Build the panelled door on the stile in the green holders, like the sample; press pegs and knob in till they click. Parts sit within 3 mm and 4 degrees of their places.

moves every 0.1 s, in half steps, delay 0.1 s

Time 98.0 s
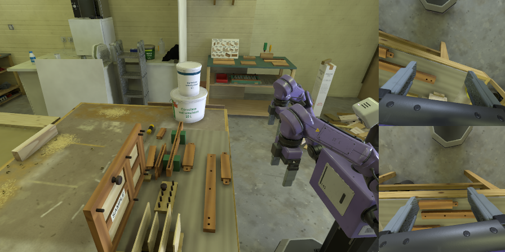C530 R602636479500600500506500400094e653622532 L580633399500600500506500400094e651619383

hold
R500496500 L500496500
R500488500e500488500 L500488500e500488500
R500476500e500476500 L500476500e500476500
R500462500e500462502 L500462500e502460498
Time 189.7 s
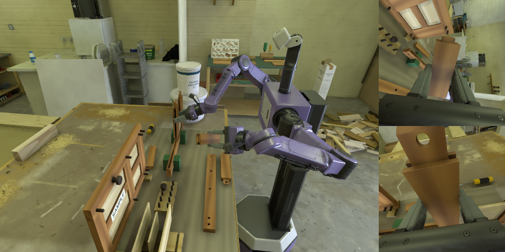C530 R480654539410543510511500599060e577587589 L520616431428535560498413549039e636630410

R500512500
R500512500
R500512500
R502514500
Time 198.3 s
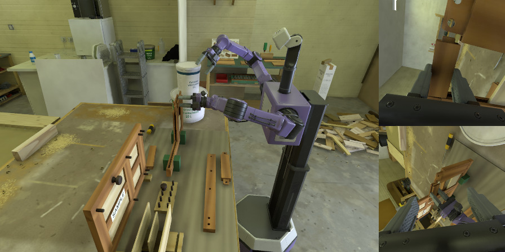C530 R519602609438570464559572537094e618601668 L484636560400501510502600505039e552608476

L501510506492500501500
L501512506
L500512502496500501500
L500512500
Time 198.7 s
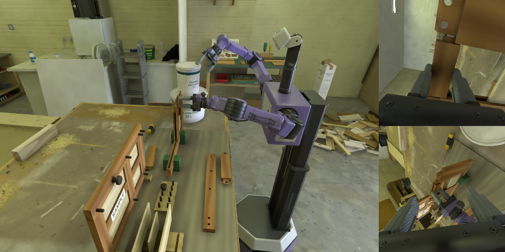C530 R519602609438570464559572537094e618601668 L484638561400501510501600501039e552608478

L500512500
L500510500
hold
hold
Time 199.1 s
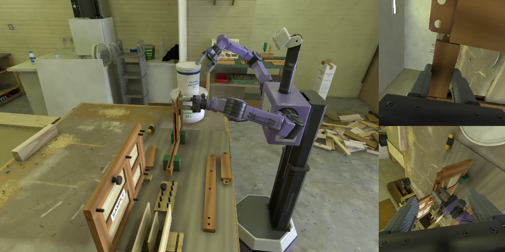C530 R519602608438570464559572537094e618601668 L484640561400501510501600500039e552608479

hold
L502520500
L502540500
L500564500
L498576500
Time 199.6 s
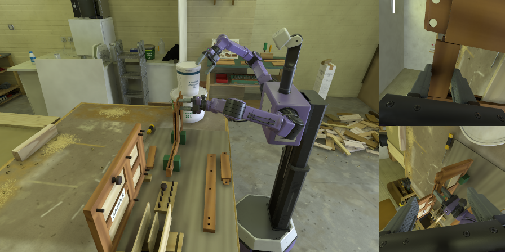C530 R519602608438570464559572537094e618601668 L485643561400501510501600500039e551609479

L500584500
L502584498e489544518
L500570498
L500556500
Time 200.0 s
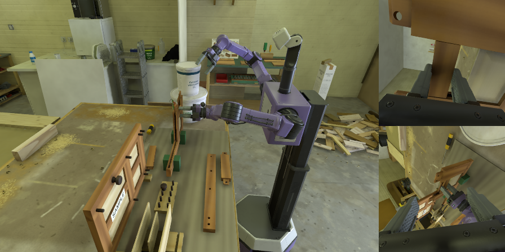C530 R519602609438570464559572537094e618601668 L484656561400501510501600500039e549615483

L500540500
L500530498
hold
L502508500
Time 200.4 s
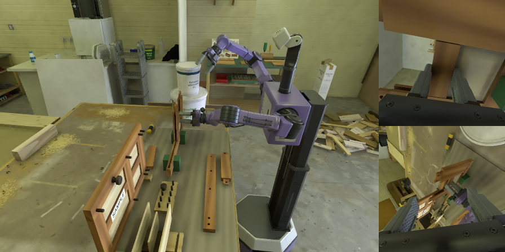C530 R519602609438570464559572537094e618601668 L484664561400501510501600500039e548620485

hold
L500502500
hold
hold
L500502500500500498510
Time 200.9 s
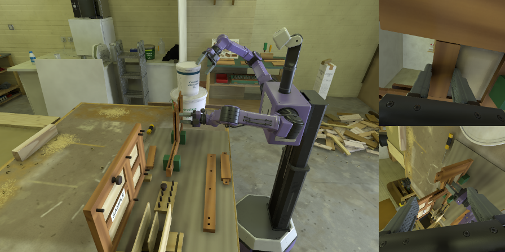C530 R519602608438570464559572537094e618601668 L484665561400500510500600500039e548620485

L500502500500500498506
hold
hold
L511500498
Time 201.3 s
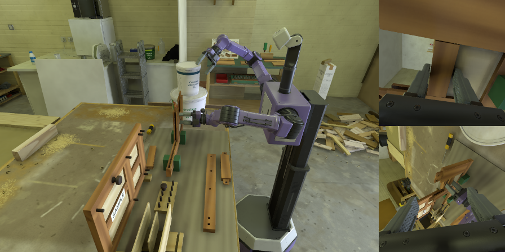C530 R519602609438570464559572537094e618601668 L485665561400501510501600500045e548620485

L529500497
L547502488499500492500
L557504480497500481500
L555506465494500468523
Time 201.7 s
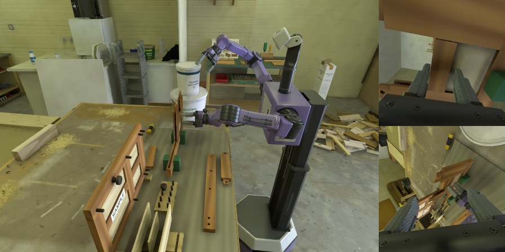C530 R519602609438570464559572537094e618601668 L490666560401504510504600500045e549619485

L549510452493502460500
L543512443494502454500
L537516440495502452500
L536518437495502452500
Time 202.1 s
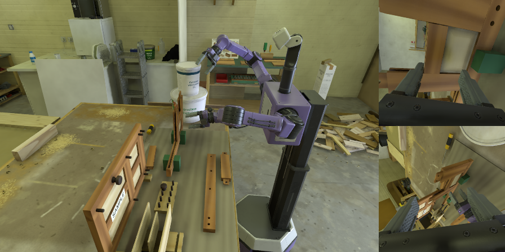C530 R519602609438570464559572537094e618601668 L498668552404527510526596496068e550615474

L536520439495502452500e521506410
L536520439495502452500
L537520440495502452500
L537520440497500453500
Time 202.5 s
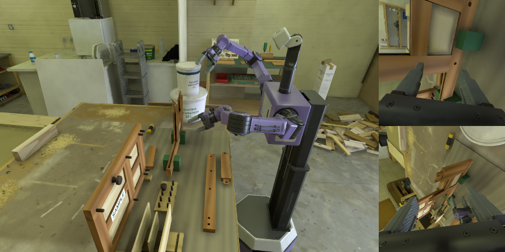C530 R519602609438570464559572537094e618601668 L504671542415552510552585492068e553615459

L539520440497500453500
L539522440497498453500
L541522442495500452500
L545522445495498452500
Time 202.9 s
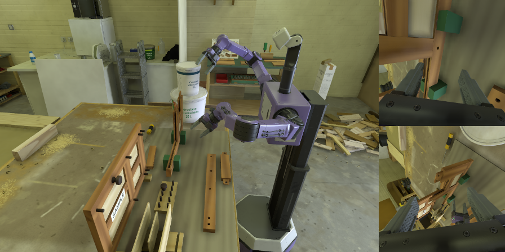C530 R519602608438570464559572537094e618601668 L510674533430571509571570491068e558616447

L547520446495498452500
L549520446495498452500
L551520446495496452500
L554518447495496452500
